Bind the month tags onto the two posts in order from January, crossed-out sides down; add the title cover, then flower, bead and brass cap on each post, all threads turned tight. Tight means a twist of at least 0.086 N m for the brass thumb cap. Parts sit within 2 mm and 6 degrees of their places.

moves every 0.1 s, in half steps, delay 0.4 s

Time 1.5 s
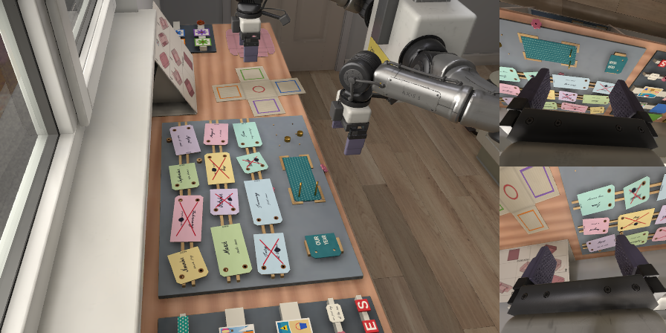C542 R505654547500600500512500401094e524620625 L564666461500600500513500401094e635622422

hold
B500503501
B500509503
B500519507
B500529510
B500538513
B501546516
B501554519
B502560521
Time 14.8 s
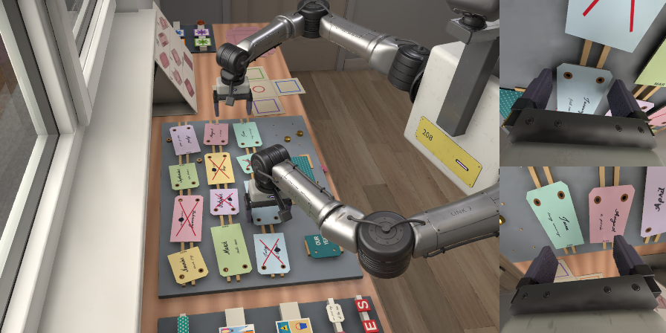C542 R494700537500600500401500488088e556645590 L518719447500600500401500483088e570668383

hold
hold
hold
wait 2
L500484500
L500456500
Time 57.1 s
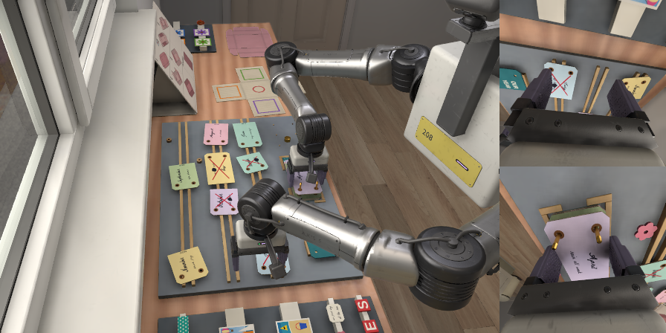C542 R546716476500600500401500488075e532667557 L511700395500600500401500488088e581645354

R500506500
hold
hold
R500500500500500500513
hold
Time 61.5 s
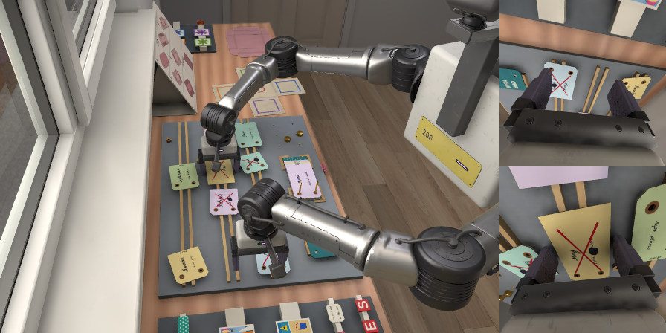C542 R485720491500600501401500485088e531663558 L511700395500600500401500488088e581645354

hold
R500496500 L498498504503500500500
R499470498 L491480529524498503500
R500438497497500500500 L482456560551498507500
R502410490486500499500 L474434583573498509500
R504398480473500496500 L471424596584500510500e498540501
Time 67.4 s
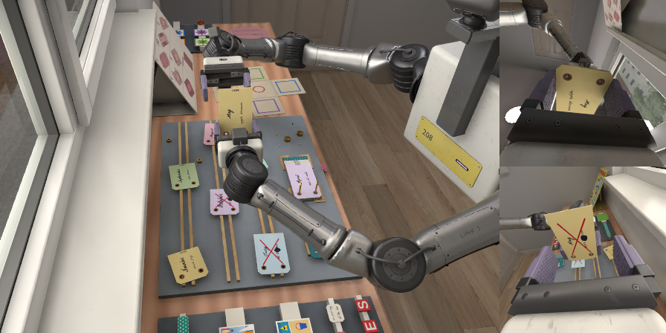C542 R492641473512512401401502488088e540664571 L499658458488509599401502487075e573675377

R523592586562500508500 L586576521418500491500
R521590587562500508500 L586572521418500491500e478390564
R521588587562498508500 L585570520420500489500e477398588
R521586587562498508500 L585568517421502491500
R521584590562498508500 L575570515433502492500
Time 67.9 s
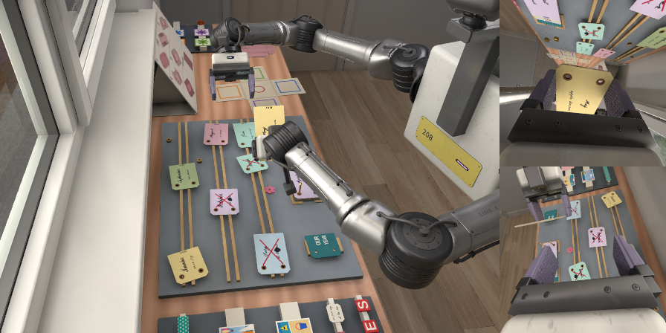C542 R496663499510559420401501489088e553655587 L524680465492577563401501487075e572644368

R521586590562500508500 L561574513451500495500
R520582585559500508500 L540568510471500496500
R521576580556498507500 L522552505
R515560566546498505500 L508532503
R512542548534500503500
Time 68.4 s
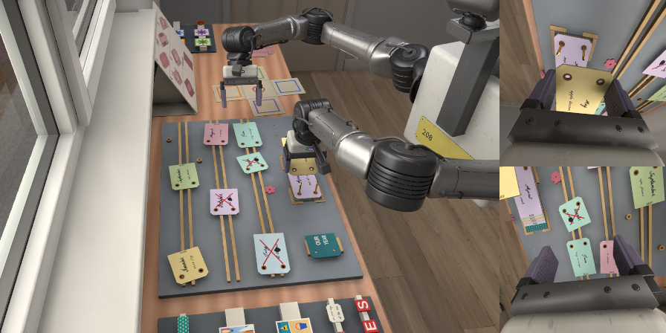C542 R502686523504593464401500488088e560652593 L544699470499600506401500487075e567628393

R506524529521500503500
L500498500
hold
hold
hold
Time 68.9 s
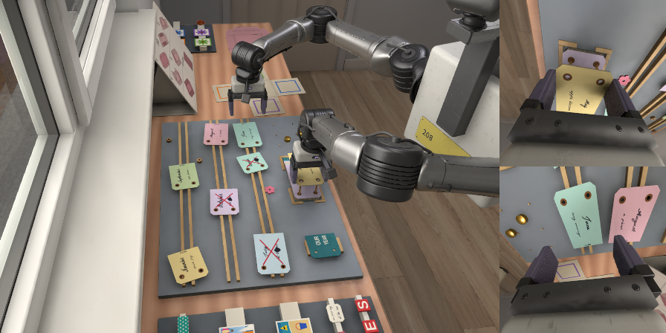C542 R505700538500600499401500488088e564652595 L547707471500600500401500487075e566631397

R500500500
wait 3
L500502500
L500504500
L500508500e500498506
L500510500
L498510501
L500510500
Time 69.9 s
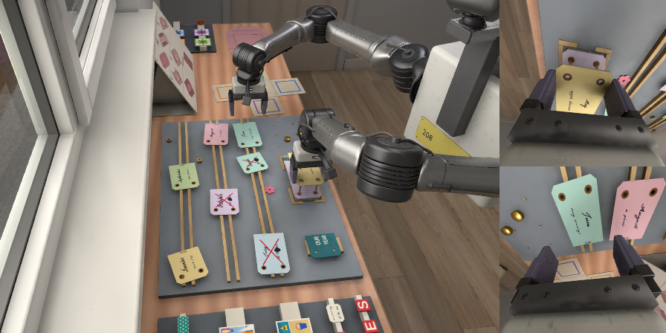C542 R505700538500600500401500488088e564652595 L547707471500600500401500487075e566631397

L500512500
L500512500
L500512500
L500500500
hold
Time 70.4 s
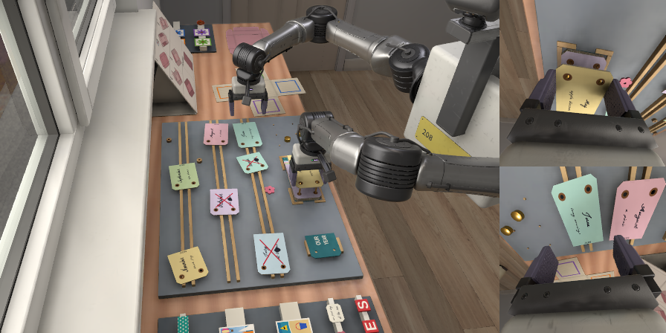C542 R505700538500600500401500488088e564652595 L547710471500600500401500487075e566632397

hold
hold
hold
hold
hold
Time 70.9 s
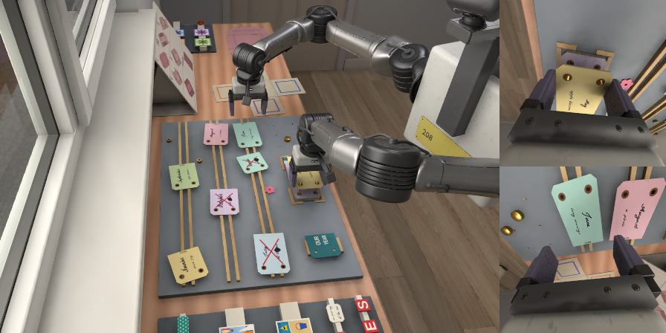C542 R505700538500600500401500488088e564652595 L547710471500600500401500487075e566633397

hold
hold
L502500499
L502504499
L500508500
L500512500
L500500500
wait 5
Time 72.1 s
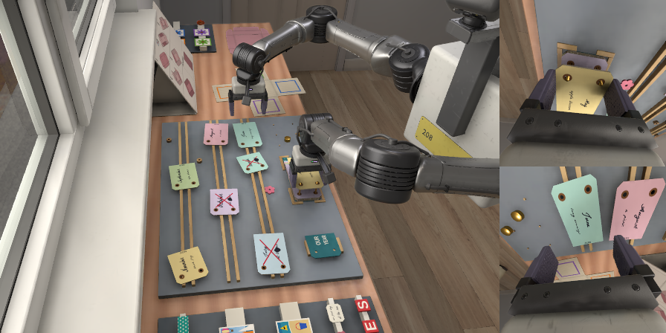C542 R505700538500600500401500488088e564652595 L547710471500600500401500487075e566633397

hold
L499500498
L499502498
L500502497
L502502499
L503502500
L501502502
L500502503
L498502501
hold
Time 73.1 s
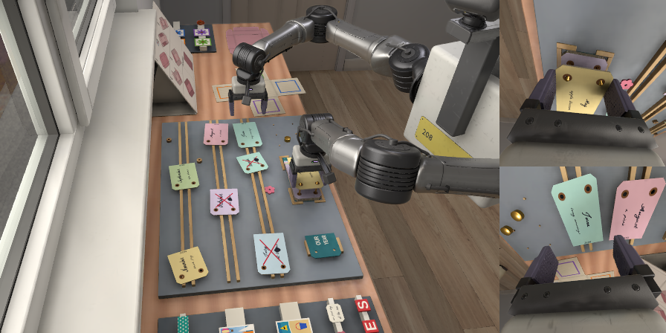C542 R505700538500600500401500488088e564652595 L547710471500600501401500487075e566633397

L500502500
L502506499
L502510499
L500510500
L500510500
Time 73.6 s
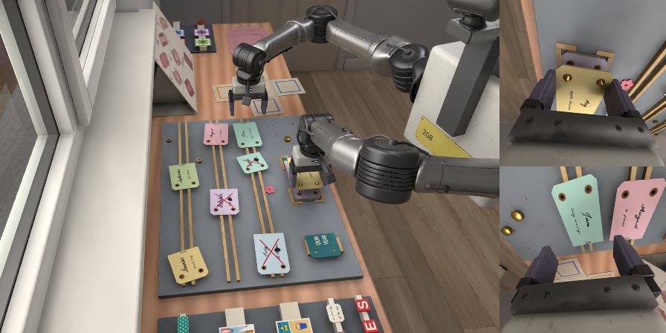C542 R505700538500600500401500488088e564652595 L547711471500600500401500487075e565633397

L500512500
L500512500
L500512500
L500512500
L500512500
